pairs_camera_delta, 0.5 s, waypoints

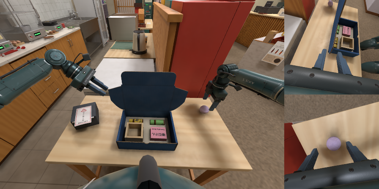R 382 49 637, -1 75 66, -4 66 -75, 80. L -176 -19 508, 72 54 44, -4 66 -75, 30. Base. Camera 532, 0 -75 -66

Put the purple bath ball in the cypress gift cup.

R: position x=-5 y=+33 z=+22 | L: position x=+0 y=+0 z=+0
